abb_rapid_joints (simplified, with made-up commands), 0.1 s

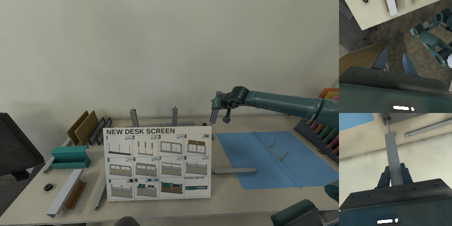R joints 92 72 -102 98 -128 50 -123, 581 -442 216, 68 -18 -71, 25 97 0, 28. L joints 145 96 -122 133 102 -109 -5, 277 370 289, 0 0 -100, -72 -70 0, 42. Torso joints 416. Base. Head -17 35. Camera 114 -26 582, 78 -24 -57, -29 -96 0
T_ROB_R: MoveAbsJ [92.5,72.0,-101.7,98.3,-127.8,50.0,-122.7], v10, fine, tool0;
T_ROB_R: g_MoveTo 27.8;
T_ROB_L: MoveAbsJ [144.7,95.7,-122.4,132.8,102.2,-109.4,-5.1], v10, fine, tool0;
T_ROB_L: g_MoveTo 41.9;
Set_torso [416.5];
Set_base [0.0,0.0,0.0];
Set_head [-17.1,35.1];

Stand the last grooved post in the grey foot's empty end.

T_ROB_R: MoveAbsJ [88.5,70.9,-103.7,96.9,-132.8,45.8,-117.8], v300, fine, tool0;
T_ROB_R: g_MoveTo 16.9;
Set_base [0.2,0.0,0.0];
